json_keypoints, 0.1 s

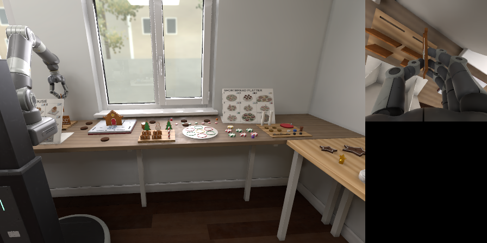R 697 176 238, 11 1 -99, 47 -88 4, 1, tips 0 -14 176, 30 9 178, 0 10 177, -30 10 178. Base. Camera -807 -710 505, 95 -5 -32, -6 -100 -1
{"arm": {"points": [683.3, 174.5, 357.3, 691.7, 185.3, 237.6, 701.8, 166.7, 238.5], "thumb": [0.0, -14.5, 175.6], "index": [30.3, 9.5, 178.3], "middle": [0.0, 10.0, 177.3], "ring": [-30.3, 9.7, 178.3]}, "base": [0.0, 0.0, 0.000]}

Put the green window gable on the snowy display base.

{"arm": {"points": [676.4, 124.2, 362.6, 687.8, 135.1, 243.2, 693.6, 115.6, 243.7], "thumb": [0.0, 4.8, 166.2], "index": [30.3, -2.0, 173.7], "middle": [0.0, 1.8, 173.8], "ring": [-30.3, -0.7, 173.3]}, "base": [0.0, 0.0, 0.001]}
